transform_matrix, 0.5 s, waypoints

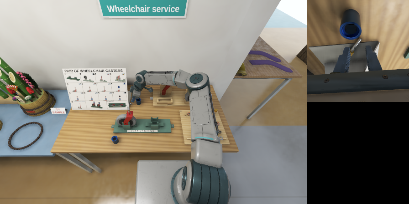R 633 300 55, 0 38 -93, -100 0 0, 30. Base. Head 0 51. Camera 0 150 799, 63 0 -78, 0 -100 0
matrix: 0.003 -1.000 0.001 0.633 -0.926 -0.002 0.378 0.300 -0.378 -0.002 -0.926 0.055; gripper: 0.030
base: 0.000 0.000 0.000
head: 0.000 0.890

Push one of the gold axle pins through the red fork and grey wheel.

matrix: 0.001 -1.000 0.002 0.635 -0.926 0.000 0.378 0.317 -0.378 -0.002 -0.926 0.009
